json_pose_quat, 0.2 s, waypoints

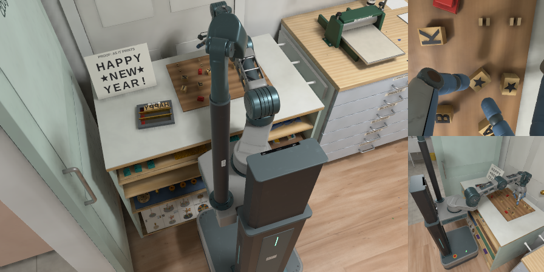R 745 -104 62, 1 0 -100, 70 -71 0, 30, tips 0 -25 158, 124 0 138, 0 24 157, -124 0 138. Base. Camera -624 350 1206, 60 -15 -78, -30 -95 -5
{"arm": {"position": [0.745, -0.104, 0.062], "rotation": [0.001, 0.925, 0.380, 0.004], "gripper": 0.030, "thumb": [0.000, -0.025, 0.158], "index": [0.124, 0.000, 0.138], "middle": [0.000, 0.024, 0.157], "ring": [-0.124, 0.000, 0.138]}, "base": [0.000, 0.000, 0.000]}

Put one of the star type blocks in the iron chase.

{"arm": {"position": [0.749, -0.100, 0.047], "rotation": [0.000, 0.933, 0.360, 0.000], "middle": [0.000, 0.023, 0.157]}}
